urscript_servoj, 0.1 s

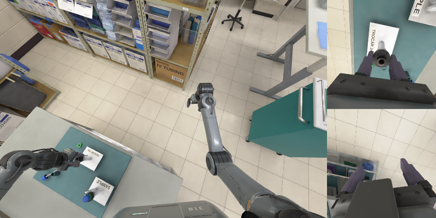R joints 17 0 0 82 3 -98 -3, 528 -251 142, 0 0 -100, 0 -100 0, 94. L joints -45 67 20 112 -70 -25 156, 232 495 156, 0 0 -100, -88 47 0, 41. Torso joints 652. Base. Camera 216 -4 909, 36 -3 -93, -7 -100 0
servoj([0.2899, 0.0068, -0.0044, 1.4278, 0.0538, -1.7175, -0.0506]) # right
rq_move(0) # right
servoj([-0.7932, 1.1607, 0.3525, 1.9563, -1.2245, -0.4440, 2.7285]) # left
rq_move(144) # left
set_torso([0.652])
set_base([0.000, 0.000, 0.0000])

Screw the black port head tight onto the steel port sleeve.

servoj([0.2912, 0.0071, -0.0041, 1.4269, 0.0536, -1.7175, -0.0508]) # right
servoj([-0.7974, 1.1757, 0.3438, 1.9593, -1.2112, -0.4381, 2.6338]) # left
rq_move(171) # left
set_base([0.000, 0.000, -0.0002])
